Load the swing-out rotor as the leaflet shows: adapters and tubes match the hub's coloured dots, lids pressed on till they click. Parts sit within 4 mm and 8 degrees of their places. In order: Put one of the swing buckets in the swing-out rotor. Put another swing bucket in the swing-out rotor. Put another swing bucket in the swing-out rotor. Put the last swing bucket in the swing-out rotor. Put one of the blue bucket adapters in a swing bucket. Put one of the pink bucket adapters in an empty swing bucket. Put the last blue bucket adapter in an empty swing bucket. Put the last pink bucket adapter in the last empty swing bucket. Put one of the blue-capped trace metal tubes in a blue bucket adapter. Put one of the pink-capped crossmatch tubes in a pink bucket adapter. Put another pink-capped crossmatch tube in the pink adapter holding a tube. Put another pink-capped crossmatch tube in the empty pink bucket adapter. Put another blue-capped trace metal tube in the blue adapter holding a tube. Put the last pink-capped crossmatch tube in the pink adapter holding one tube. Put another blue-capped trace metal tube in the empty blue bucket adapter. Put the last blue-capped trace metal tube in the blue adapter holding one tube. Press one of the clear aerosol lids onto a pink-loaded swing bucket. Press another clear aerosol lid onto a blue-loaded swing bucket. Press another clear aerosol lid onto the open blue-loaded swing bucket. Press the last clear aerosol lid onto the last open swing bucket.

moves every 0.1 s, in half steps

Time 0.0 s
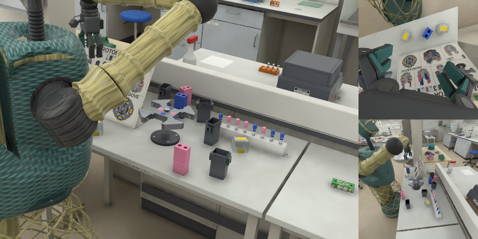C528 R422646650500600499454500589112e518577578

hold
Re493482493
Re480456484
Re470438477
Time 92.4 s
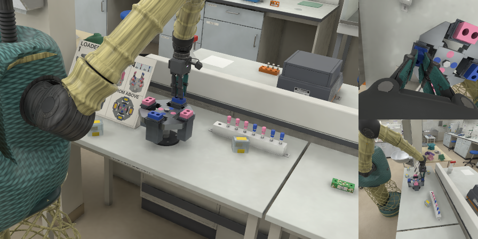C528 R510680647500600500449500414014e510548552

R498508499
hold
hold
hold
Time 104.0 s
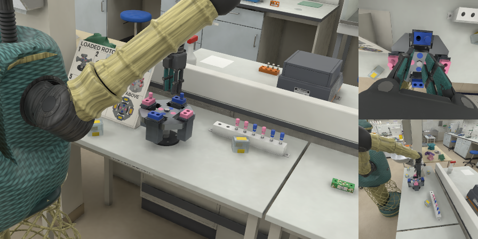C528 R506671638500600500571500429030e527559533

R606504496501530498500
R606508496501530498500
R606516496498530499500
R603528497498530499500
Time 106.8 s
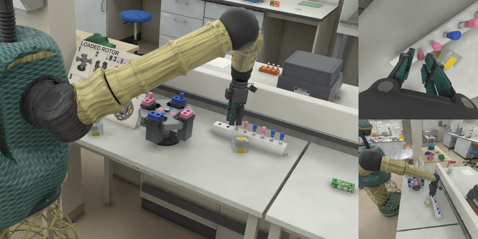C528 R569701636500600500516500401020e543583535

hold
R500500500
hold
R500500500500500500495
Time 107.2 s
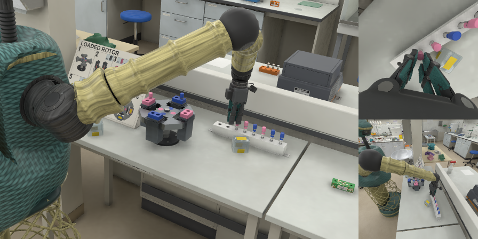C528 R569701636500600500516500401014e543583535

R498500499500500500504
hold
hold
hold
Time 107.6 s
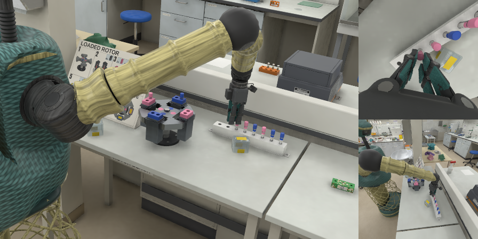C528 R569701636500600500516500401014e543583535

hold
R499478502
R499454502
R499428502
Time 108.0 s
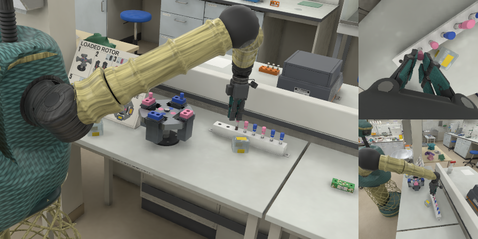C528 R569695636500600500516500401014e542581534

R491416500498498499500
R465416501498490499500
R436426500500482500500
R413434499500478500500
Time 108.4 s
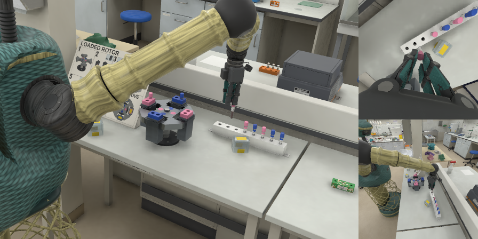C528 R560678636501600500525500403014e538572529

R404440498499474502500
R399444500499472502500e472456484
R399446500499472502500
R399444500499474502500
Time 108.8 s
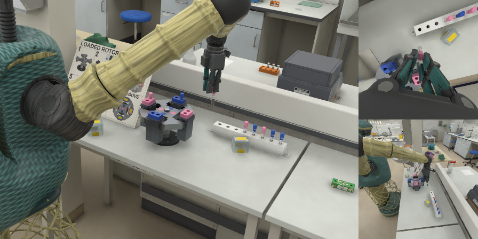C528 R538666635501600500544500410014e532562525

R397444499499472502500
R397448499499472502500
R397452499499472502500
R394464500499472502500
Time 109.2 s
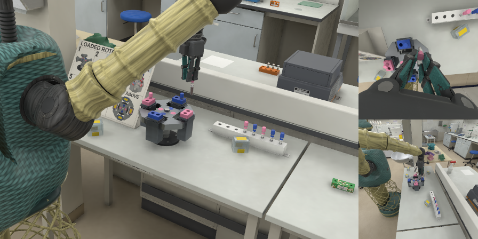C528 R517655634501600500562499421014e527555522

R393476499499470502500
R400488498499472502500
R408494500501476503500
R412500501501476503500
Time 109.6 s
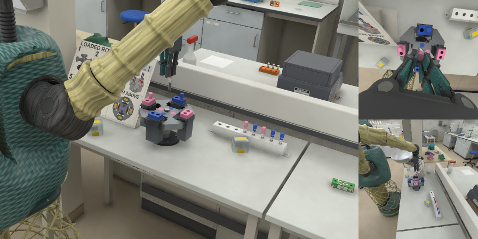C528 R496653634500600500576499435014e522551524

R413502499502476501500
R419508500500478500500
R429514499499482502500
R452526500499486502500
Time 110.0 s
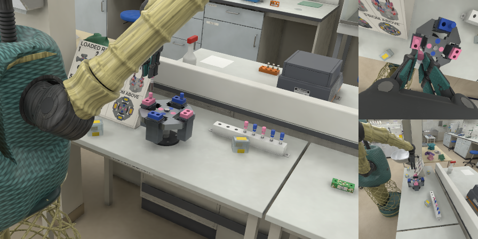C528 R479655633501600500585499447014e519549529

R472536500
R487534499502496501500
R494526499
R498512499500500500500
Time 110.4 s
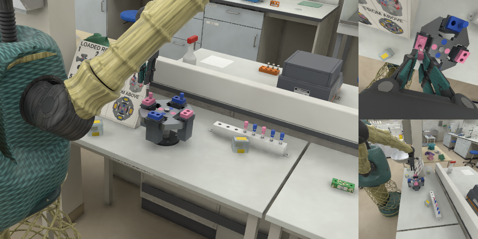C528 R477662633500600500586500449014e519550533

R500504500
hold
hold
hold
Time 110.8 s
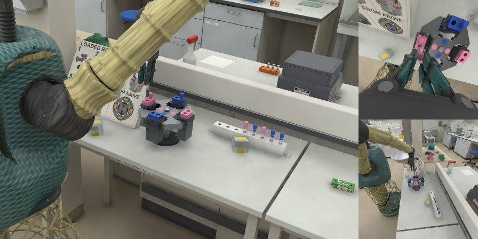C528 R477662633500600500586500449014e519550534

R501504503
R500510504
R501514503
R500518500
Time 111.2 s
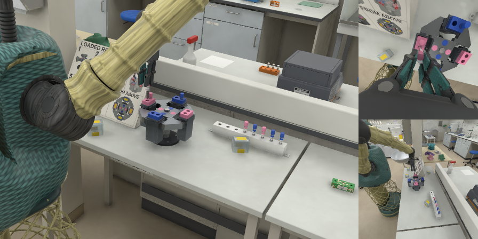C528 R477664633500600500586500449014e519551535

R500524500
R500532500
R500542500
R498552499
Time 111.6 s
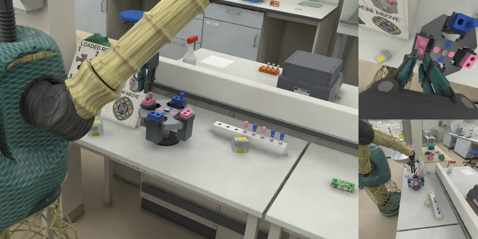C528 R477672633500600500586499449014e520553538

R498550499
R500540500
R500526500
R498516499
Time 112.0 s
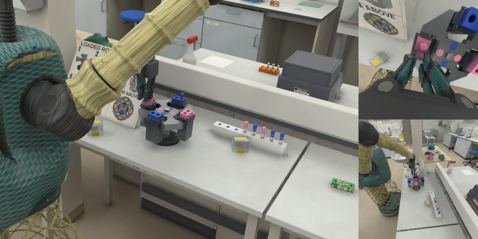C528 R477680633500600500586500449014e521555543

hold
R500502500
hold
hold
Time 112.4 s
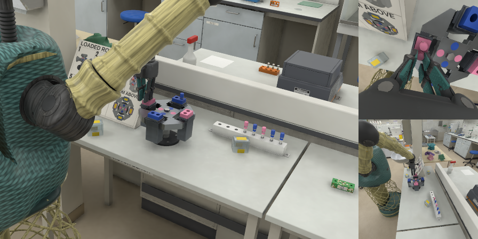C528 R477681633501600500586500449014e521555544

R499500502499500502510
hold
R500500500500500500500
hold
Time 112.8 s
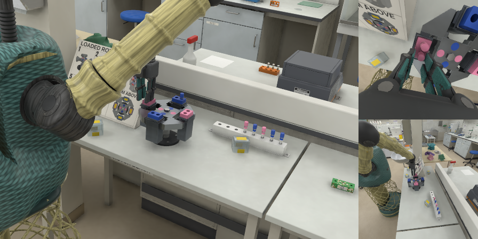C528 R477681633500600500586500449025e522556544

R498498499
hold
hold
hold
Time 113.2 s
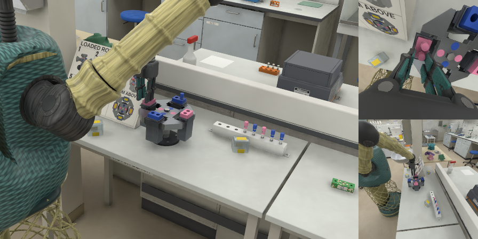C528 R477681633500600500586500449025e522556543

R500482500
R502464501
R512458500500502500500
R528464500500508500505
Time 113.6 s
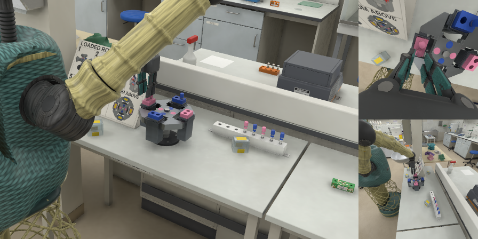C528 R479674633500600500585500448025e521554540

R558476499500514500500
R583488496500520500500
R599496496500524500500
R603500497500526500500
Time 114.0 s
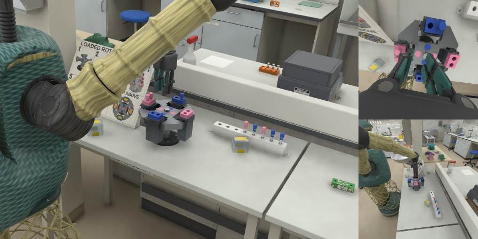C528 R497671633499600500576500435030e525556531

R605502498500528500500
R606506496499528497500
R606510496499526497500
R603516497499526497500
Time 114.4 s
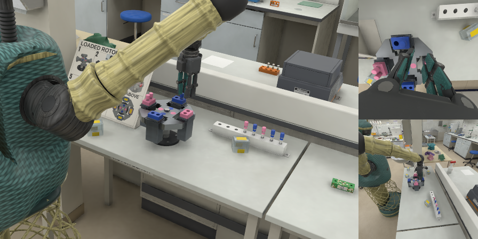C528 R520673632499600500562500422030e530560525

R600526497500526500500
R600532497500526500500
R599536496499526497500
R599536496499526497500
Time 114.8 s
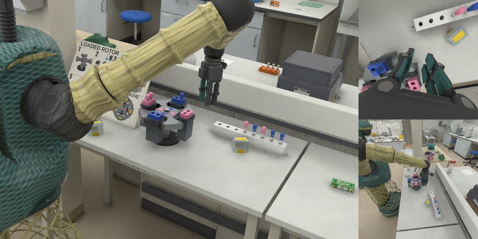C528 R542680632499600499546500411030e535567525

R598536498501524498500
R599536496501524498500
R599536496501524498500
R593534498499524497500
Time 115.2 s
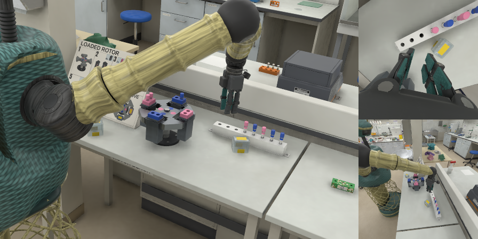C528 R563687631499600500529500404030e540574526

R582530498499522497500
R567524499501518498500
R547516499501512498500
R528510500501506498500
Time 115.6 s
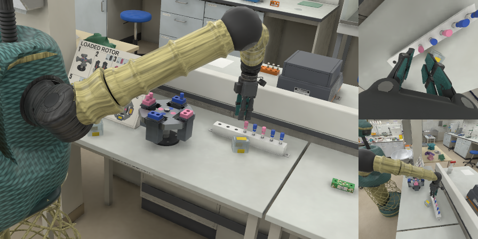C528 R576692631499600500517500402030e543580528

R512504502
hold
hold
hold
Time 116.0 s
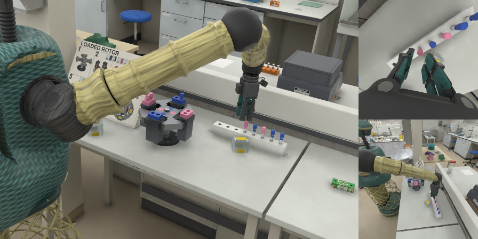C528 R577692631500600500517500401030e543581529

R498500499500502500500
hold
hold
R499498502
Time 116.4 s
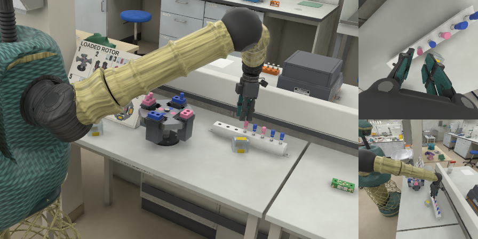C528 R577693631500600500516500401030e543581529

hold
hold
R497512501
R497526501
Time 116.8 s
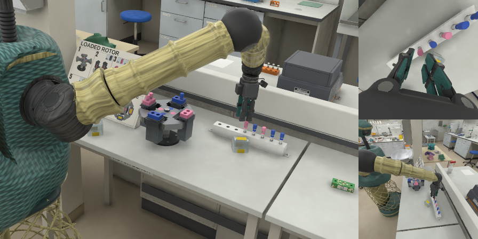C528 R577694631500600500516500401030e543581529

R497534501
R498534499
R498526499
R500516500
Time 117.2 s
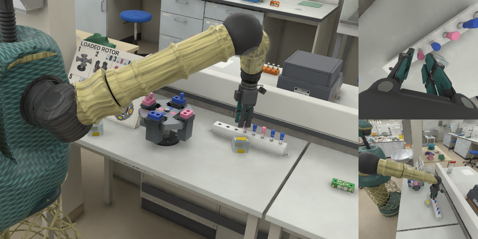C528 R577701631499600500516500401030e545584531

hold
R497502501
R497500501498500499480
hold
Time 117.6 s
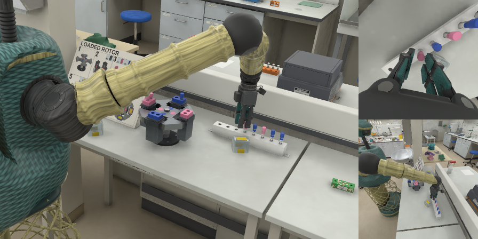C528 R577701632500600499516500401020e545585532

hold
hold
hold
R500500500500500500495
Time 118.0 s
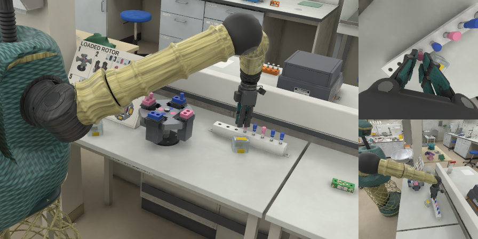C528 R577701632500600499516499401014e544585532

R500500500500500500504
hold
hold
hold
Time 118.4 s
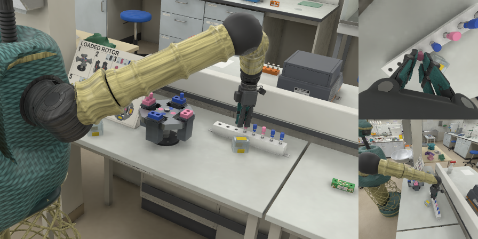C528 R577701631500600500516500401014e545585532

hold
R497478501e493486496
R499456502e487474490
R497430501501498498500
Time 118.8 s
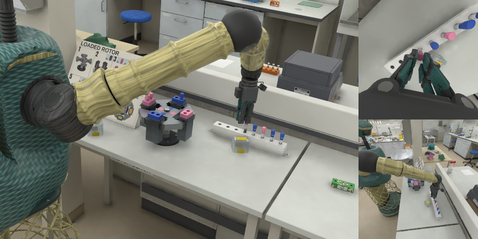C528 R577695631500600500516500401014e543582531

R491418500
R469420494500488500500
R443430486499476502500
R424442480499468502500
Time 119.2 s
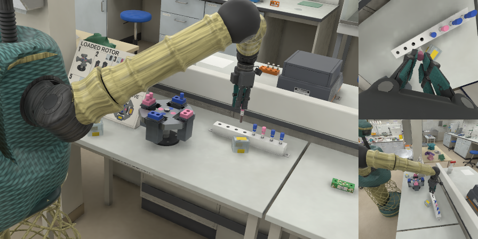C528 R569679629500600500528500404014e540574524

R413450478499464502500
R409454478500462500500
R411456479500462500500
R409456478499462502500
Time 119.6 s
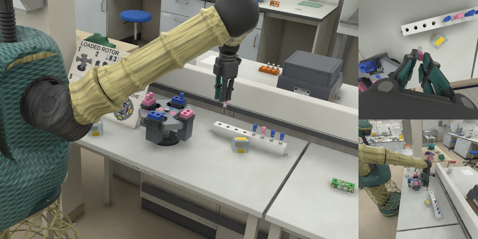C528 R550670624501600501553500415014e536567514

R408456480499460502500
R409458478499460502500
R412460480499464502500
R421470480499468502500
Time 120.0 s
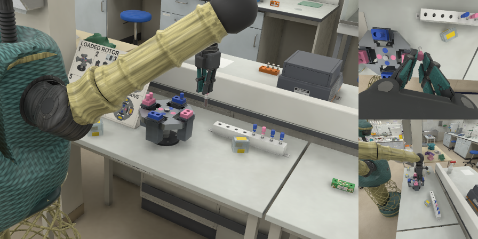C528 R531661619501600501575500433014e533563506

R429482483499470502500
R441494487499474502500
R450504490499478502500
R467512493499486502500
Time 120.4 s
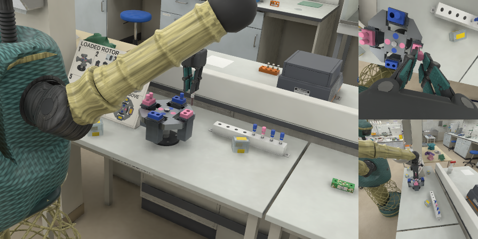C528 R520660616501600500585499448014e532561503

R481514496499492502500
R492510498
hold
hold
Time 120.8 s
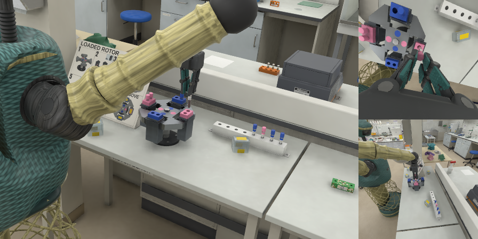C528 R518662615500600500586500450014e533562503

hold
hold
R497502501
R494506499
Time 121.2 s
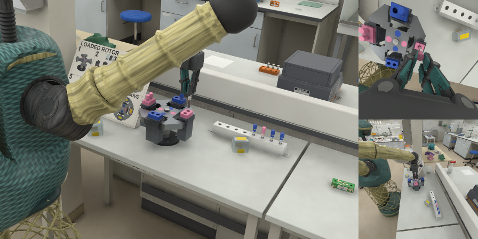C528 R518662615500600500586500450014e533562503

R494514499
R498520499
R500524500
R500528500
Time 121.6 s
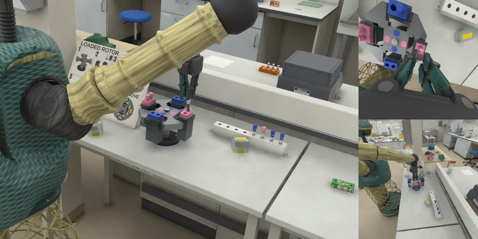C528 R518667615500600500586500450014e533563505

R500542500
R500554500
R500552500
R498540499
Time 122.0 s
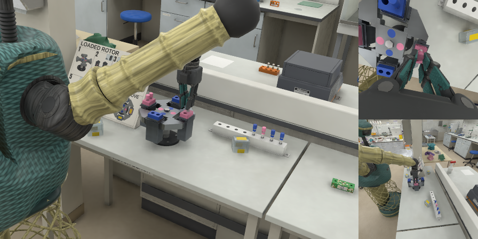C528 R518678615500600500586500450014e535566508

R498528499
R498518499
hold
hold
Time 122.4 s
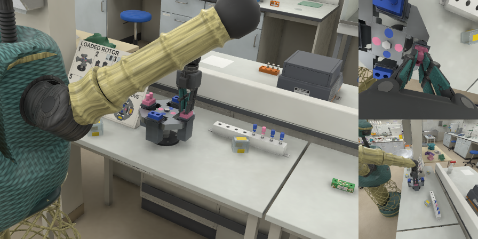C528 R518681615500600500586500450014e536567510

hold
R499502502500500500510
R499500502
hold
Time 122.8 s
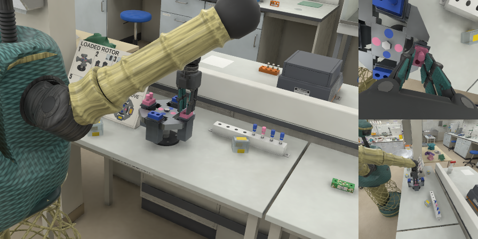C528 R518681615500600500586500450025e536567510

hold
hold
hold
hold
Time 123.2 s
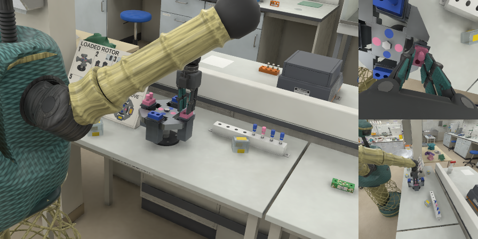C528 R518681615500600500586500450025e536567510

hold
R500480500
R502462501
R511456501500506500500
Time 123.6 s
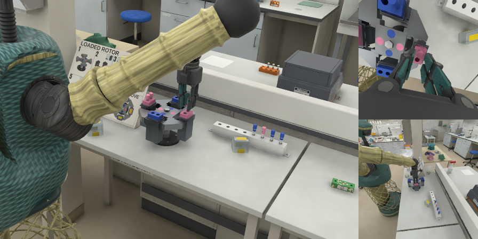C528 R518675615500600500586500449025e535566508

R523464504499514502505
R543478509499522502500
R559490510500530500500
R565498512500534500500
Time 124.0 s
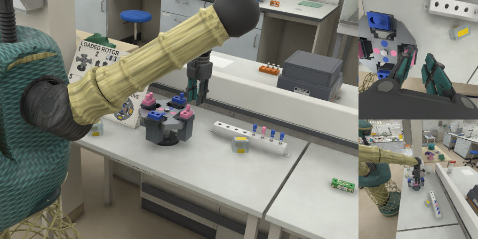C528 R528671617499600500575500434030e535565506

R565504512500534500500
R566510513499534497500
R569516512499536497500
R568522514500536500500
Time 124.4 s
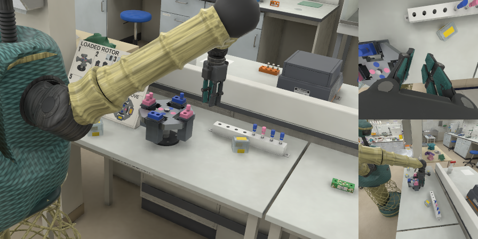C528 R543674620500600500556500417030e536566510

R567526511500536500500
R567528511501536498500
R567530511499536497500
R567530513499534497500
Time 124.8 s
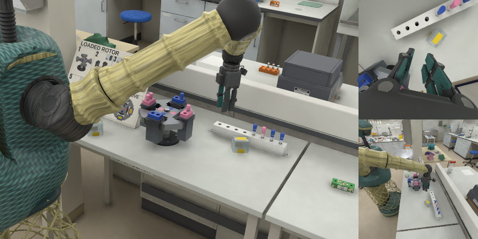C528 R557680622499600500532500405030e538570515

R566530513501534498500
R567530511501536498500
R567530511500536500500
R566528513501534498500
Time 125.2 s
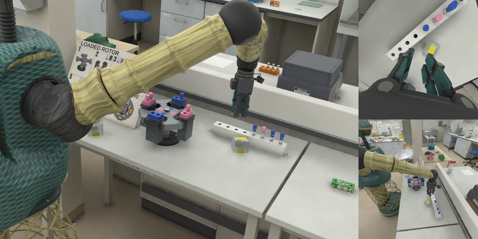C528 R572687625499600500506500400030e540574521

R565528512501534498500
R557524509501530498500
R546518508501524498500
R531514506499516497500
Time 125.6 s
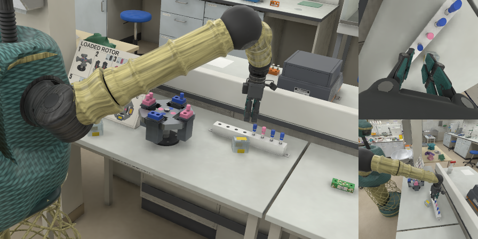C528 R584692627499600500485500401030e542579527

R519508504499510497500
R508502502500506500500
hold
hold
